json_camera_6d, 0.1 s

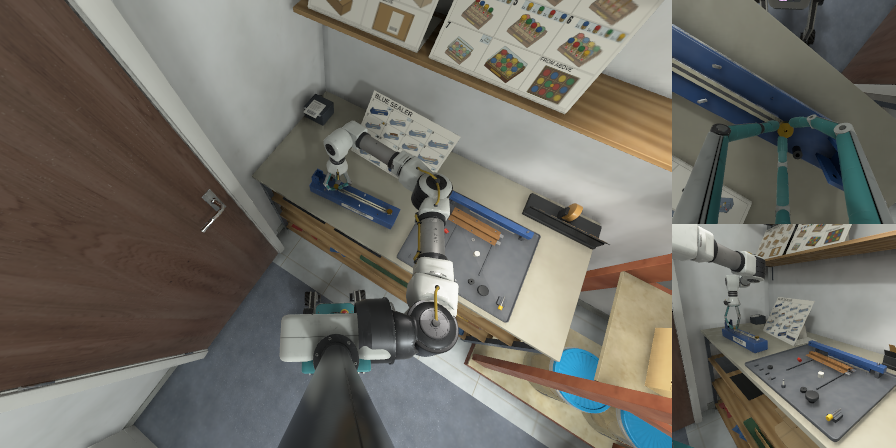R 3 -172 1157, -1 36 93, -89 -43 16, 19, tips 0 -15 198, 17 6 199, -14 5 199. Base. Camera 1103, 0 -36 -93
{"arm": {"position": [0.003, -0.172, 1.157], "rotation": [-0.457, 0.827, -0.327, -0.890, -0.428, 0.161], "gripper": 0.019, "thumb": [0.000, -0.015, 0.198], "index": [0.017, 0.006, 0.199], "middle": [-0.014, 0.005, 0.199]}, "base": [0.000, 0.000, 0.000]}

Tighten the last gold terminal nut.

{"arm": {"position": [0.001, -0.171, 1.156], "rotation": [-0.459, 0.827, -0.324, -0.888, -0.431, 0.159], "gripper": 0.021, "thumb": [0.000, -0.017, 0.198], "index": [0.018, 0.007, 0.199], "middle": [-0.016, 0.005, 0.199]}, "base": [0.000, 0.000, 0.000]}
